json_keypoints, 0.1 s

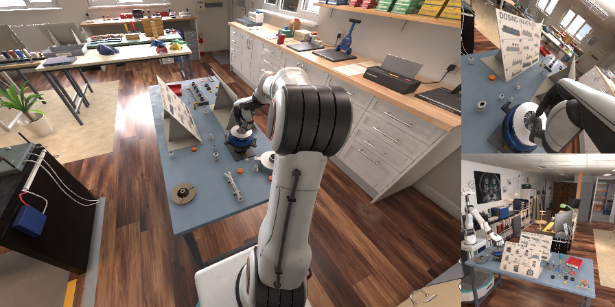R 661 -198 157, 0 1 -100, 99 14 0, 0, tips 25 52 154, 26 80 157, 9 62 97, -14 58 87, -30 57 79. Base. Head -22 45. Camera 17 125 689, 66 -27 -71, -37 -93 0
{"arm": {"points": [661.9, -198.4, 276.5, 651.6, -199.0, 156.6, 671.4, -196.2, 156.5], "thumb": [24.5, 51.9, 154.2], "index": [25.8, 80.0, 156.6], "middle": [9.5, 62.5, 97.4], "ring": [-14.1, 57.8, 86.9], "little": [-30.4, 57.0, 78.6]}, "base": [0.0, 0.0, 0.000], "head": [-0.384, 0.782]}

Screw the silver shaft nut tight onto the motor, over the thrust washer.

{"arm": {"points": [659.8, -196.3, 276.6, 649.8, -196.2, 156.6, 669.8, -197.4, 156.6], "thumb": [25.3, 55.7, 153.2], "index": [26.8, 74.9, 154.6], "middle": [9.4, 62.4, 97.3], "ring": [-14.1, 58.8, 84.9], "little": [-30.4, 57.0, 77.6]}, "base": [-0.1, -0.1, -0.001]}
